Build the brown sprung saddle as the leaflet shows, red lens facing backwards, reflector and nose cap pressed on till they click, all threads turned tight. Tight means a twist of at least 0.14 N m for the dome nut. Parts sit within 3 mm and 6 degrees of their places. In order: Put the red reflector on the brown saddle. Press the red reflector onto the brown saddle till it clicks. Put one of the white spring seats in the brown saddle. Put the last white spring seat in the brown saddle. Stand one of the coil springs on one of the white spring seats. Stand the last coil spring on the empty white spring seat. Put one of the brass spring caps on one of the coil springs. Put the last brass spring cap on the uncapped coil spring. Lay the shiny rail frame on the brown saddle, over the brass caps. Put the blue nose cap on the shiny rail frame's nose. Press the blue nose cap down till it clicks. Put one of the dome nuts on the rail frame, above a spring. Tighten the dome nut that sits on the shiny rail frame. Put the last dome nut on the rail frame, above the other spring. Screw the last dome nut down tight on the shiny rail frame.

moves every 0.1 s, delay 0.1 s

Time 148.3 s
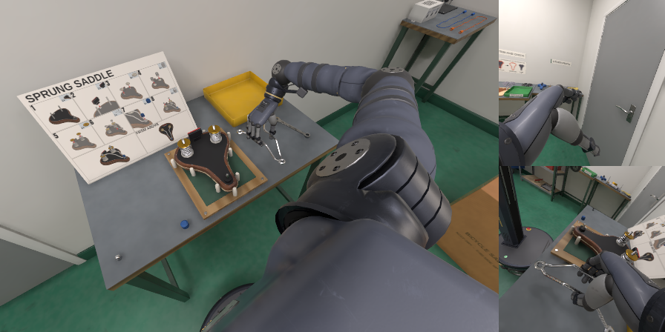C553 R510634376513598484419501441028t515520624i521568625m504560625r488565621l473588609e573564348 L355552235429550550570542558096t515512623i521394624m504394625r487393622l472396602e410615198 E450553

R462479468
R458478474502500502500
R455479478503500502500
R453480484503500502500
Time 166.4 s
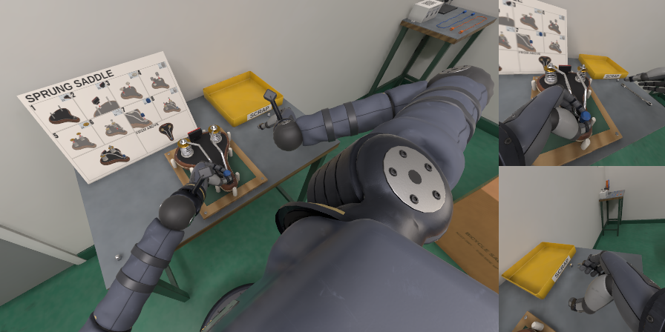C554 R516620388450566555574500567060t515509624i521584625m504584625r488585621l473586609e592557334 L482630340564565542554501416009t515471625i515436626m507456567r490458559l479460554e430617228 E450553

Lt500504500i500496500
Lt500505500i500494500m500500502r500501503l500500502
Lm500499504r500501505l500500503
Ll500500503
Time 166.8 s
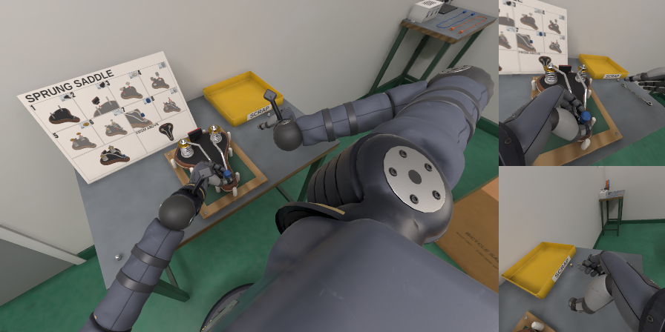C554 R516620388450566555574500567060t515509624i521584625m504584625r488585621l473586609e592557334 L482631340564565542554501416017t515476625i516431626m507456568r490459561l479460555e430617228 E450553

Lm500500505r500501503l500500503
L500498499r500500502
L500490499m500500502r500500502e492494504
L501483499m500500501l500500501e486489508
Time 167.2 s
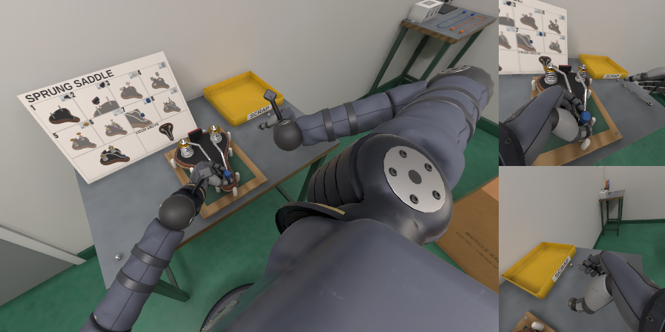C554 R516620388450566555574500567060t515509624i521584625m504584625r488585621l473586609e592557334 L482630340564565542554501416019t515477625i516429626m507456574r490459565l478460558e429617228 E450553

L505486493e490494503
L508492487e498502495
L508499487l501501501e502505493
L506503492e502504494
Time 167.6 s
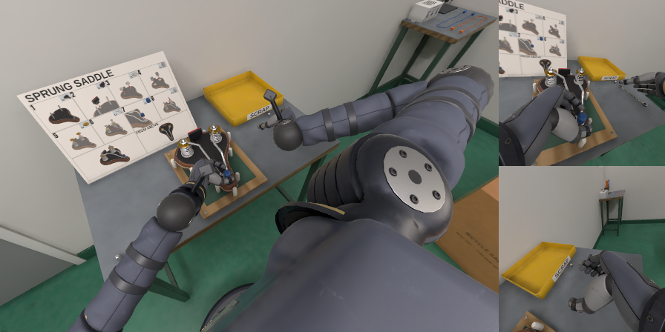C554 R516620388450567555574500567060t515509624i521584625m504584625r488585621l473586609e593557334 L484625337564565542554501416019t515477625i516429626m507456574r490459566l478460559e427616228 E450553

L502508496e502503495
L500511499e502503496
L500515500i499501500e502503496
L500518499e502504496
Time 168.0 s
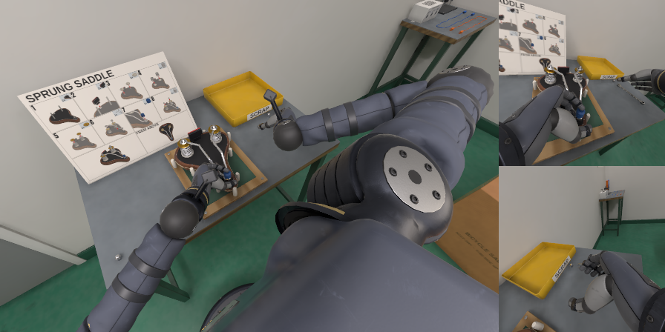C553 R516620388450566556574500567060t515509624i521584625m504584625r488585621l473586609e592557335 L485626336564564543554503416019t515477625i517430626m507456574r490459566l479461560e428617226 E450553

L499520500e502504496
L499522500i496500500e503503497
L500523500e503502498
L500523500i495500500e502502498
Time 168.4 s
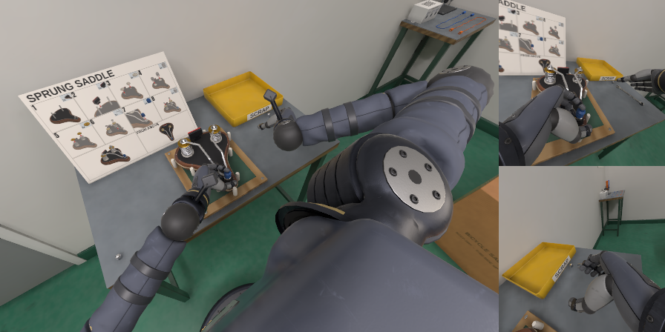C553 R516620388450566556574500567060t515509624i521584625m504584625r488585621l473586609e592557335 L485627336564562545553505416018t515477625i518430625m507456574r490459566l479461560e428618226 E450553

L500523500494499500500i494500500e502502499
hold
L500523500
Li493499500
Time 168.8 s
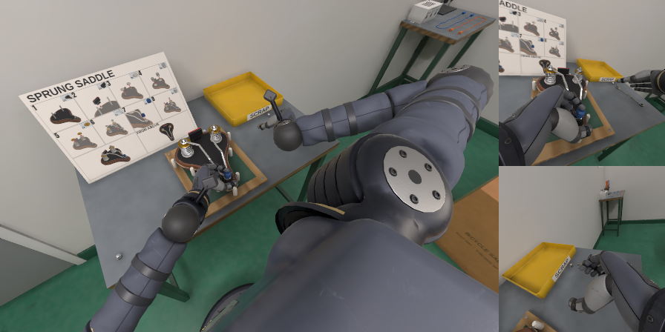C553 R516620388450566556574500567060t515509624i521584625m504584625r488585621l473586609e592557335 L485627337564561546554506416019t515477625i517430625m507456574r490459566l479461560e428618226 E450553

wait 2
Ri500502500m500499500
Rt500495501i499507501m500489497r500494499l500499500 Li493500500
Rt500488501i497514501m501468480r500473489l502483500
Rt500482499i495518499m502463461r502457465l506459486 Li492500500
Rt500484498i495514497m502474457r502465451l506455462 Li492500499
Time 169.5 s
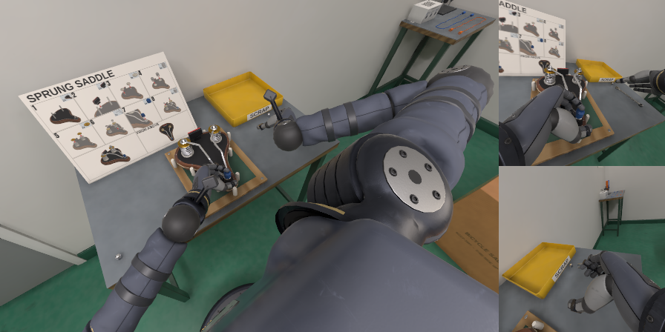C553 R516620388450566556574500567062t515501625i519596626m505561613r488566615l474576609e592557335 L485627337564561546554507416019t515477625i516430625m507456574r490459566l479461560e428618226 E450553

Ri497507498m501490471r502484459l503473454
Rl501493467
Rm500499496l500500489 Li493500500
Rm500500498r500500498l501500498
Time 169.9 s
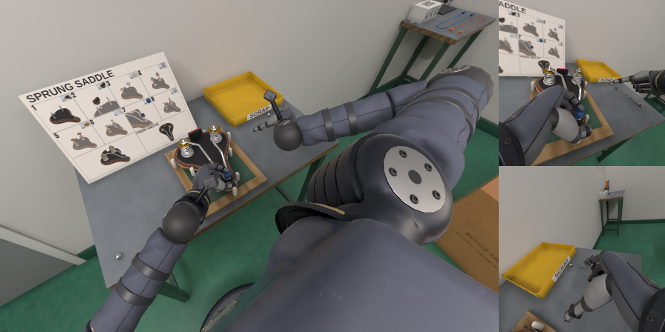C553 R516620388450566556574500567071t515488623i515605624m506543576r490540568l478538563e592557335 L485627337564561546553507416019t515477625i515430625m507456574r490459566l479461560e428618226 E450553

R494500497499496499500t500508501i500493501l501501497 L498517499
R485498488498490497500t500511501i500488501r500500499e501496500 L498503499
R478497482497485496500t500513501i500488501e499492502 L491492495493497500500i494500500
R475496479497483495500t500512500i500492499e498490504 L480485488496494500500
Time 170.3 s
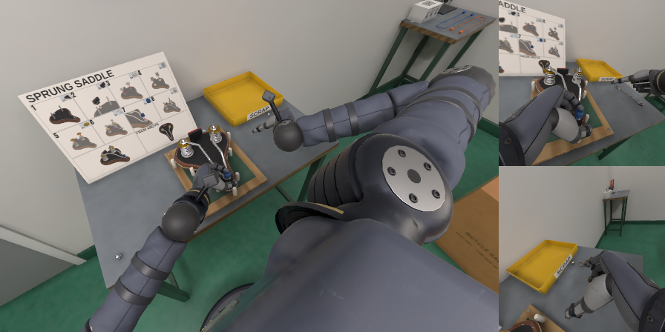C553 R512619383447569549567499574057t515497624i515594626m506544574r490540566l479539560e592555334 L485626335564564543554503416019t515477625i514429626m507456574r490459566l479461560e427617226 E450553

R474494476497482495500t500512500i500491499e498491504 L470483479498491500500i497501500
R475494475497482494500t500513500i500489500e498493504 L462491472499488500500i500502499
R475496478498482494500t500513500i500488500e495495506 L458498470499486499500i501502499
R473498482498482495500t500511500i500488500 L456501470499485499500
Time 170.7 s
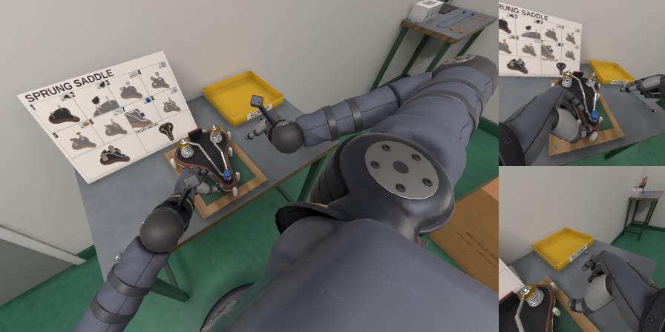C553 R501617373442575531545498589036t515512624i515582625m506544574r490540566l479539559e591552337 L471620326556565551566501425019t515477625i514429626m507456574r490459566l479461560e422619215 E450553

R472500483498482495500t500509500i500488500 L456501470500485500500
R472500483498482495500t500508500i500495500 L456500470500485501500e492503463
R472500482499482494500t500503500i500495500 L457500470500485500500e491500465
R472500482499483494500t500503500i500496500 L457500470500485500500e493499465
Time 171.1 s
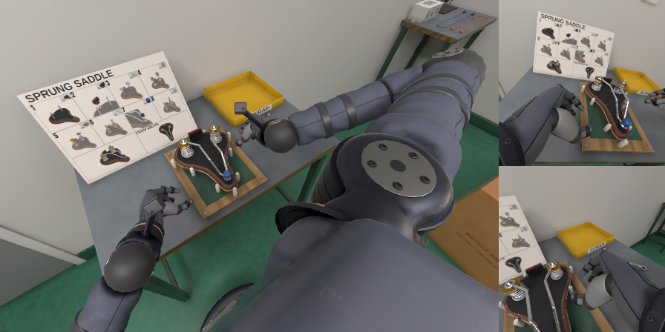C554 R489618364442581513519498598019t515523624i515571626m506543574r490540566l479539559e586552341 L451620313544565562581501442019t515477625i515430625m507456574r490459566l479461560e419621198 E450553

R472500481499483495500t500500499i500498500 L457501470499485500500e495498466
R472500480500482495500t501507499i501493499m500500499r500500499l500500499 L457500470499486500500e495496467
R472500478500482494500t500502500i500497500m501500500l500499500 L457500470500486500500e495495468
R472499476501483494500t500507499i500492498m500500499r500500498l500500499 L457500470500485500500e495494469
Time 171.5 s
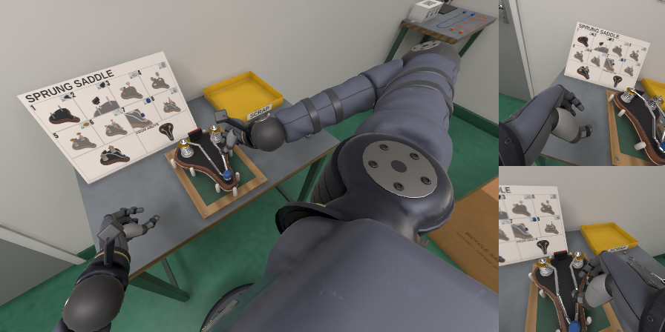C554 R477618355448585498493498600013t515527624i516566625m506543574r490540566l479539559e577551348 L432620300530565570592500461019t515477625i515430625m507456574r490459566l479461560e416619183 E450553

R473498475501483494500t499499500i499502500m500500501r500500501l500500501 L457500470499485500500e496492471
R473498474501482494500r500500501 L457500471499485500500e497491472
R474498473502482495500t500497501 L457500471500485500500e497490473
R476497472502482495500 L457501471500485500500e496489474
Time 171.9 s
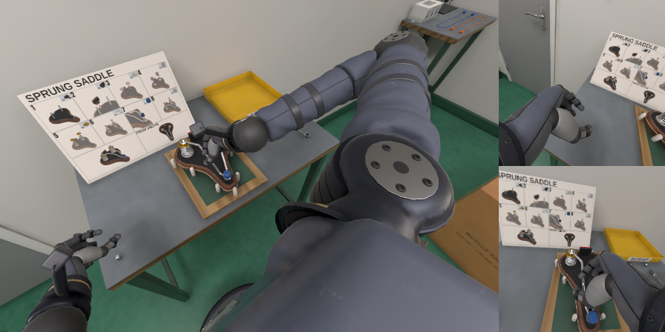C554 R466617344458590487467498594012t515527624i515566625m506543574r490540566l479539560e564550354 L413620287514566574598500482019t515477625i515430625m507456574r490459566l479461560e415615171 E450553

R477497471502482495500 L457500471500485500500e496489477
R477497470503483495500 L458500471499485500500e497489479
R477497470503483495500 L458500471499485500500e497488480
R476497472504482495500 L457500471499485501500e497488482
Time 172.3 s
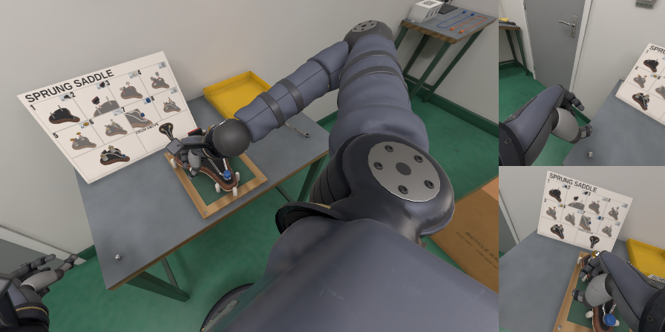C554 R456616331470593481443498582013t515526624i515566625m506543575r490540566l479539560e549547359 L393620275497566575600499504019t515477625i515430625m507456574r490459566l479461560e413610161 E450553

R475499474504482496500 L457500471500485501500e497489483
R475501474504483496500 L457500471500485500500e497489485
R474502475504483496500 L457499472500486500500e497490488
R474503475504482496500 L458500472499486500500e497491491
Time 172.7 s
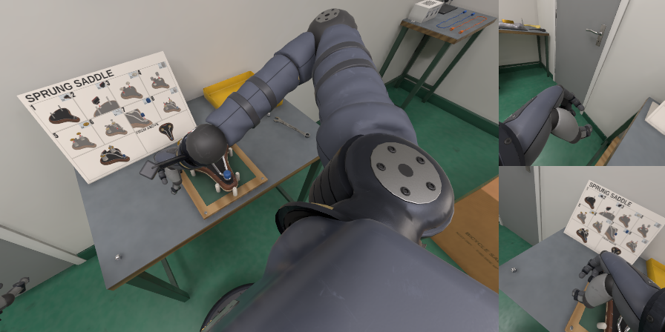C554 R446616319481596481423498564013t515526624i515566625m506543575r490540566l479539560e531543361 L374620262480566572597500526019t515477625i515430625m507456574r490459566l479461560e412605154 E450553

R474505475505482497500 L463500475499487500500e497492494
R474506475505483498500 L472499481500490500500e497494496
R474508475505483498500 L483500488500493500500
R474510475505482498500e460496490 L493500495
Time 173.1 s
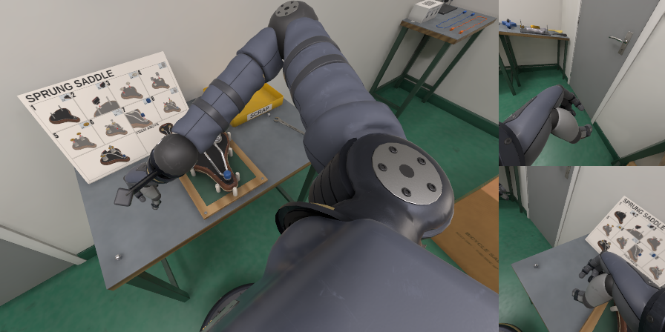C553 R435618308491598484409498542013t515526624i515566625m506543575r490540566l479539560e513541358 L359620252469567568591500542019t515477625i515430625m507456574r490459566l479461560e411602152 E450553

R474511475505482498500e459495487
R474512475506483499500
R475514475506483499500
R475515475506483499500
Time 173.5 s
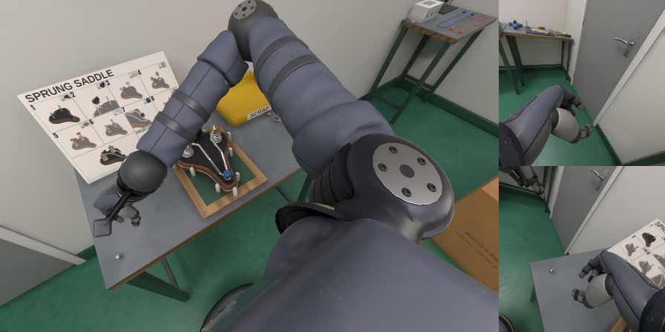C553 R423623298497600491401498516013t515526624i515566625m506543575r490540566l479539560e495540352 L358620251468567567590500543019t515477625i515430625m507456574r490459566l479461560e411602152 E450553

R475518475505483499500e464502480
R477524476505484499500e465507478
R482527482504487500500e473513482
R490526490502493500500
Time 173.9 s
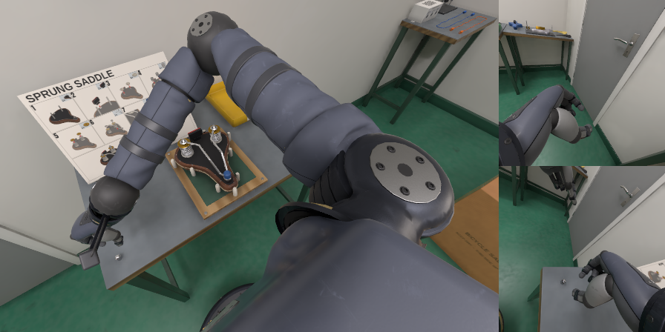C553 R413633287501600499400500491013t515526624i515567625m506543575r490540566l479539560e481543343 L358620251468567567590500543019t515477625i515430625m507456574r490459566l479461560e411602152 E450553

R496518497501497501500
hold
R501501500
L500500500
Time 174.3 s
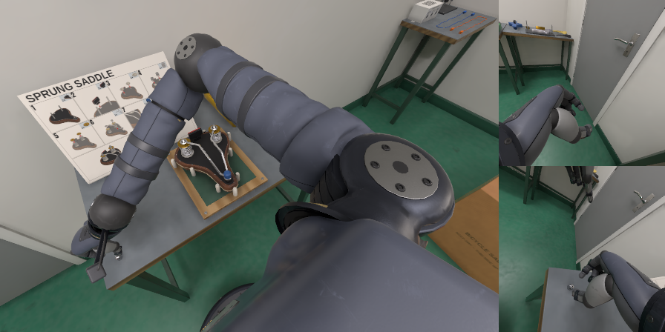C554 R411639286500600500401500486013t515526624i515567625m506543575r490540566l479539560e479548342 L358620251468567567590500543019t515477625i515430625m507456574r490459566l479461560e411602152 E450553

hold
hold
hold
R500510501500502500500
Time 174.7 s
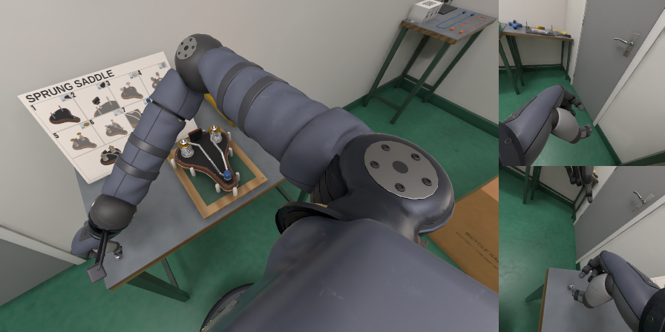C553 R412639286500600500401500486013t515526624i515567625m506543575r490540566l479539560e479548342 L358620251468567567590500543019t515477625i515430625m507456574r490459566l479461560e411602152 E450553

R500519501500504500500
R500520500
R500515500500502500500
R500512500
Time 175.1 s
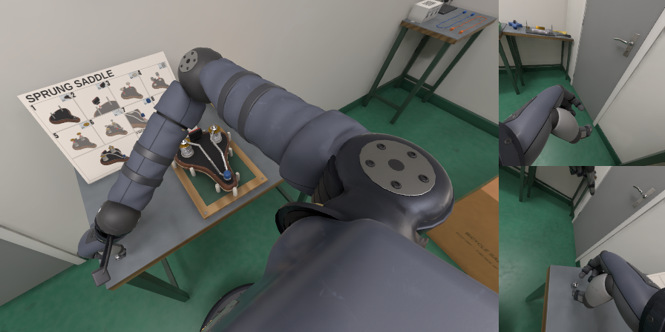C554 R411646286500600500401500490013t515526624i515567625m506543575r490540566l479539560e479555341 L358620251468567567590500543019t515477625i515430625m507456574r490459566l479461560e411602152 E450553

R501510499e498506498
R500506500
R500502500
hold
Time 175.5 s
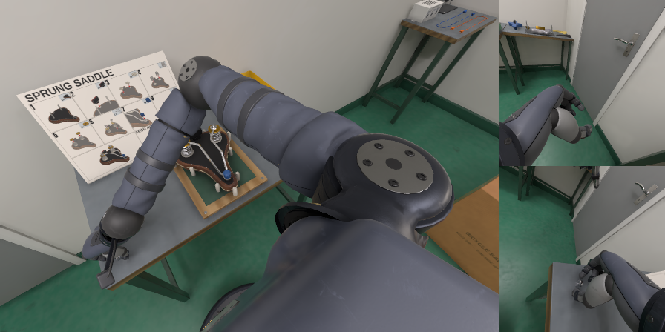C553 R411649286500600500400500491014t515526624i515566625m506543575r490540566l479539560e479556341 L358619252468567567590500543019t515477625i515430625m507456574r490459566l479461560e410602152 E450553

Rt500506500i500497500
Ri500496500
Rt500507500i500496500
Rt500506499i500496500
Rt500506499i500496500
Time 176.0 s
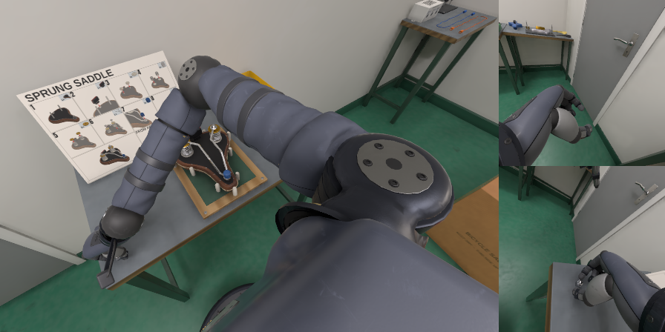C553 R411649286500600500400500491008t515530625i515563625m506543574r490540566l479539560e478556341 L358619252468567567590500543019t515477625i515430625m507456574r490459566l479461560e410602152 E450553

Rt500506499i500496500
Rt500504500i501495500
Rt500499500i500499500
Rt501504498i501495498m500500499r500500499l500500499
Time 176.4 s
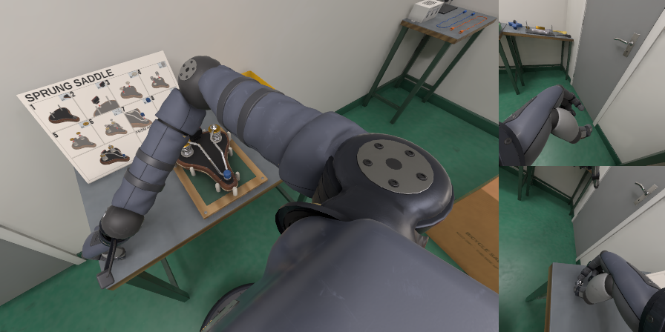C553 R411648286500600500400500491002t515534625i516560626m506543574r490540566l479539560e479556341 L358619252468567567590500543019t515477625i515430625m507456574r490459566l479461560e410602152 E450553

Rt501509497i501491497m500500497r500500497l501500497
Rt501511496i502490496
R501495500t501510497m500500497r500500497l501501497
R501487501i502490496m500500497r500500497l501500497
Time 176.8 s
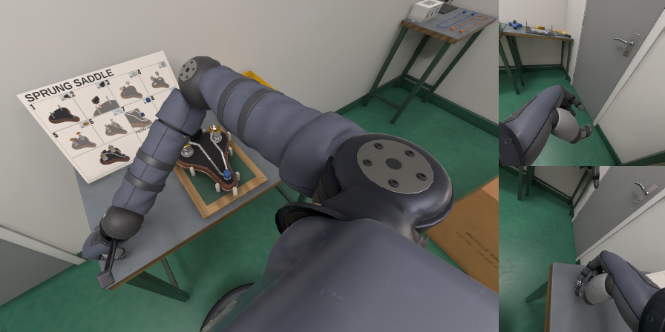C553 R412649286500600500400500491001t515535624i516559625m506543572r490540564l479539557e479556341 L358620252468567567590500543019t515477625i515430625m507456574r490459566l479461560e411602152 E450553

R499480500i501490497m500500497r500500497
R500479500m500500497r500500497l500500498
R500486500
Rm500500497r500501497l500500498
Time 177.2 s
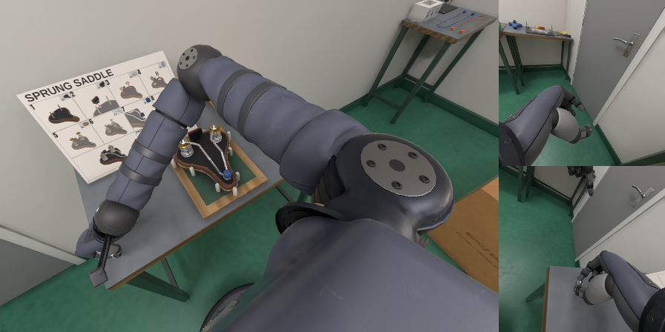C553 R412641286500600500400500491001t515535624i516558625m506544568r490540560l479539554e479550342 L358619252468567567590500543019t515477625i515430625m507456574r490459566l479461560e411602152 E450553

hold
Rm500500497l500501498
R501499503500501500500
R509495515500504500500m500501497r500501499e511494508
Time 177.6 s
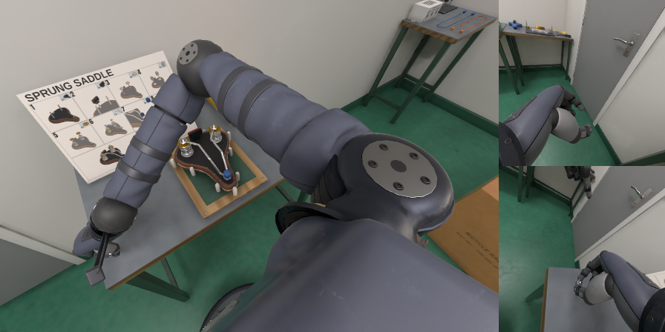C554 R412640286500600500400500491001t515535624i516558625m507544565r490541558l479540552e480550342 L358620251468567567590500543019t515477625i515430625m507456574r490459566l479461560e411602152 E450553

R517491529500508500500e524490518
R524488539500510500500l500501499e533490522
R527487544500511499500r499501499e539489523
R528486546501512499500e541487521
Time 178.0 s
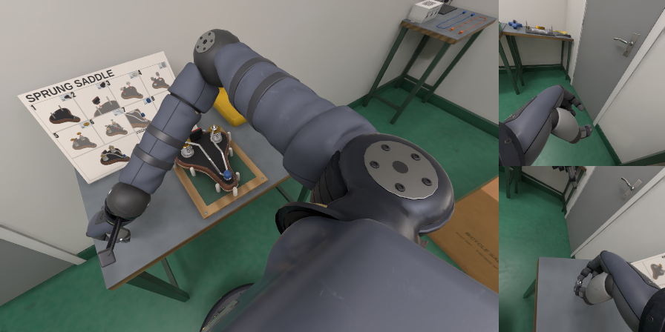C554 R419636299500600500400500503001t515535624i516558625m507545563r490541557l478541551e493546351 L358620252468567567590500543019t515477625i515430625m507456574r490459566l479461560e411602152 E450553

R528486546501512500500e542484518
R527486546501512500500e547492517
R527486546500512499500e549499514
R527487546500513499500
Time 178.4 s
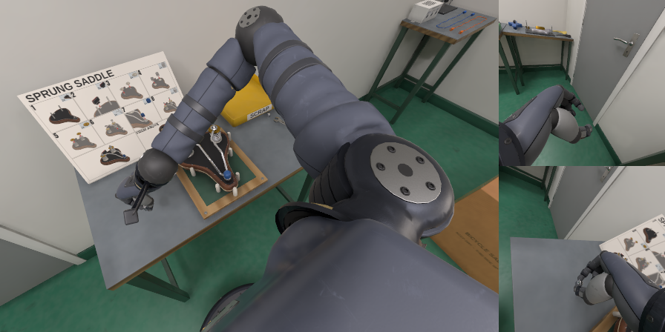C553 R431631320500600501402500521001t515535624i516558625m507545563r490542556l478542551e513542359 L358620252468567567590500543019t515477625i515430625m507456574r490459566l479461560e411602152 E450553

R527486546501512500500e551500508
R527487546501512500500e548501504
R527487546501512499500
R527486546501512499500e542501498
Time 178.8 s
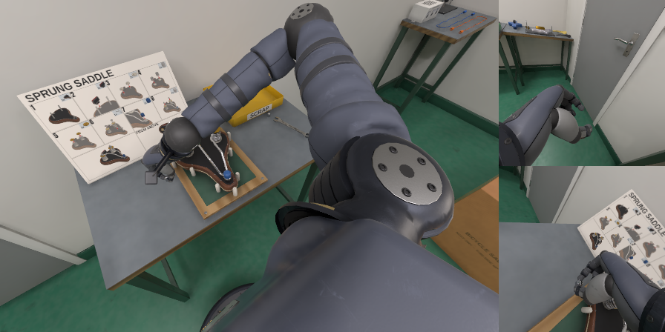C554 R443625340501600501408500539001t515535624i516558625m507545563r490542556l478542551e534542361 L358620251468567567590500543019t515477625i515430625m507456574r490459566l479461560e411602152 E450553

R527486546500512499500e543504496
R528486546500512500500e540503494
R527486546501512500500e535501493
R527486546501513500500e530499492
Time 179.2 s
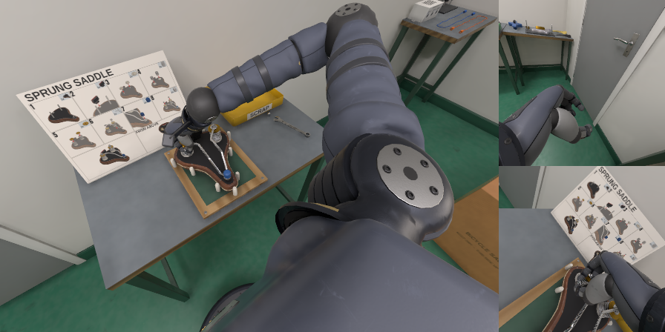C554 R455619360501600501416500555001t515535624i516558625m507545563r490542556l478542551e552543358 L358620251468567567590500543019t515477625i515430625m507456574r490459566l479461560e411602152 E450553

R526487545501512499500e525500493
R524490541501511499500e522500493
R521496535501509500500
R515505525500505500500
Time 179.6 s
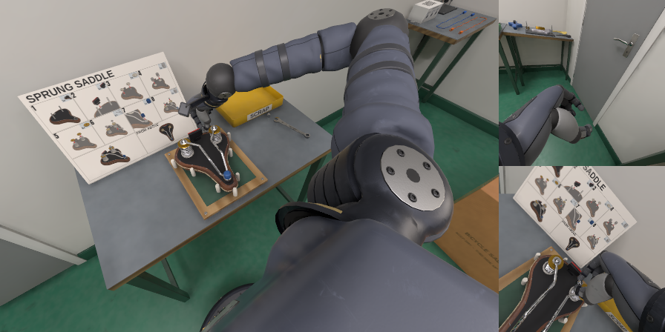C553 R466614378502600502427500569001t515535624i516558625m507545563r490542556l478542551e561543355 L358620252468567567590500543019t515477625i515430625m507456574r490459566l479461560e410602152 E450553

R508510515500502500500
R504509506
R501503502
hold
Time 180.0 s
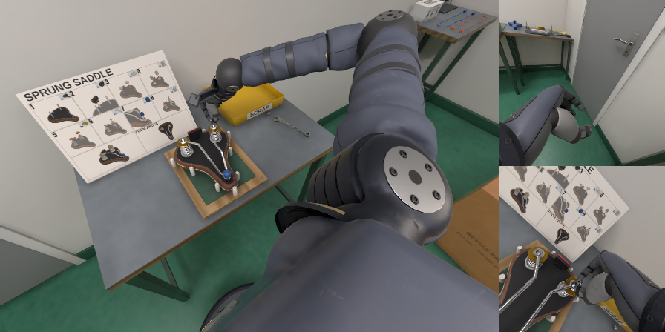C554 R469616384502600502429500571001t515535624i516558625m507545563r490542556l478542551e562544355 L358619251468567567590500543019t515477625i515430625m507456574r490459566l479461560e410602152 E450553

R500500499
hold
hold
R500502499500500499500
R499505499
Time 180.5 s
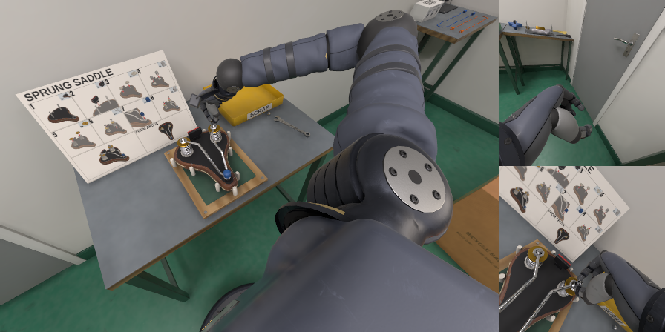C554 R469616384503600502429500571001t515535624i516558625m507545563r490542556l478542551e562544355 L358619251468567567590500543019t515477625i515430625m507456574r490459566l479461560e410602152 E450553

R499506499501500499500
R500506499
hold
R500502500
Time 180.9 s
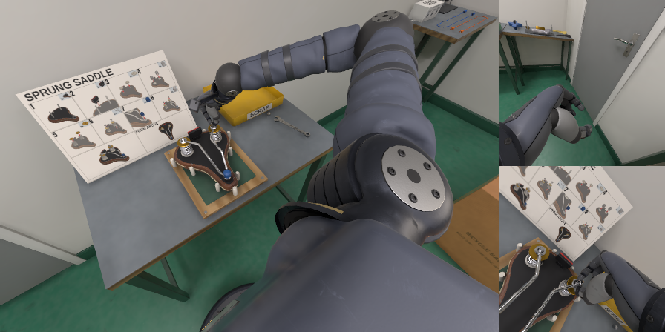C554 R469619383503600503429500571000t515537623i516557625m507545563r490542556l478542551e561544356 L358619251468567567590500543019t515477625i515430625m507456574r490459566l479461560e410602152 E450553

Rt501507498i501493497r500501499
Rt500503500i500496499r500501500
Rt500504499i501496499
Rt500506498i501494498
Rt500505498i501495498
Rt500501500i500498500
Rt500499500i500501500
Rt500498500i500502500
Rt499496500i499504500
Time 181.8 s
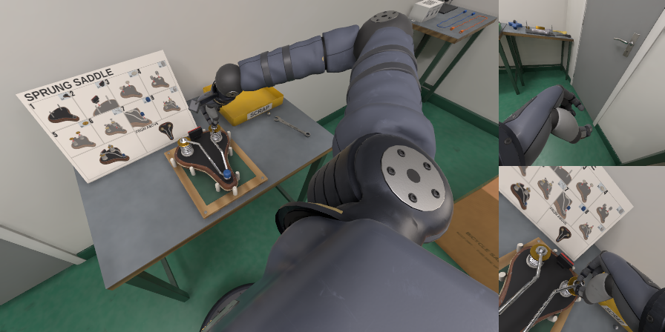C553 R469619384503600503429500571001t516535624i516558625m507545563r490543556l478542551e561544356 L358619252468567567590500543019t515477625i515430625m507456574r490459566l479461560e410602152 E450553

Rt500496500
Rt500497500i499503500
Rt500498500m500500502r500498502l500499501
R500500500499500500500t500498500i500502500m500499507r500497504l501498505
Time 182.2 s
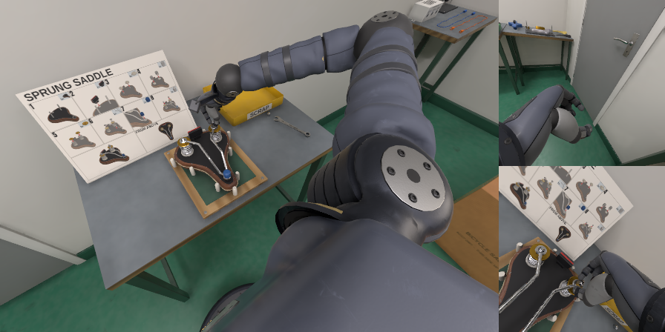C554 R469619384503600503429500571007t516531624i515562625m507545563r490542557l478541551e561544356 L358619251468567567590500543019t515477625i515430625m507456574r490459566l479461560e410602152 E450553

R501500501498500502500t499498500m500500505r500498506l500499504
R502500503497500503500i500501500m500500503l500499503
R503501503498500503500m500498504r500500503l500500502
Rm500498504r500500502
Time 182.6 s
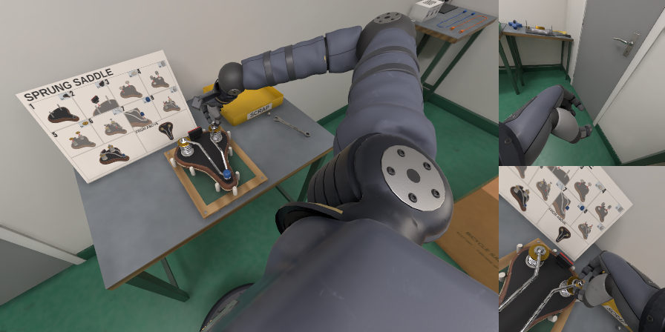C554 R470619385500600500429500571009t515530624i515564625m507544569r490540562l478540556e563545355 L358619251468567567590500543019t515477625i515430625m507456574r490459566l479461560e410602152 E450553

Rm500499504r500500502l501500502
Rr500500502
Rt500502501i500497501m499501502r500500502l501499503
Rt500503501r500500502
